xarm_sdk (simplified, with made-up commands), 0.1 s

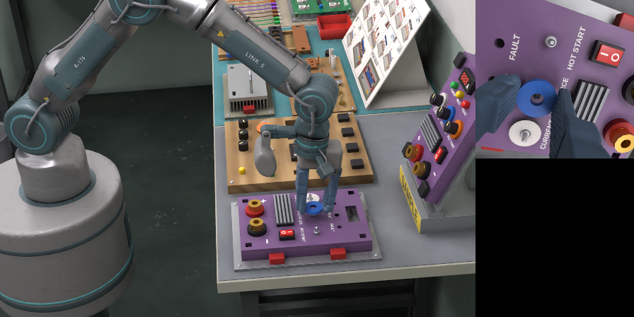R 491 -342 867, -11 4 -99, -95 29 11, 35. Base. Camera 1 -1546 1827, 24 81 -54, 94 -33 -7
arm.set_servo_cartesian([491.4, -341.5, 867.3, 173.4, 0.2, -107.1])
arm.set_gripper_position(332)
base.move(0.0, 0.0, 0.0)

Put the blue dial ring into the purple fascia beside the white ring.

arm.set_servo_cartesian([491.6, -341.0, 867.4, 173.4, 0.2, -107.2])
arm.set_gripper_position(277)
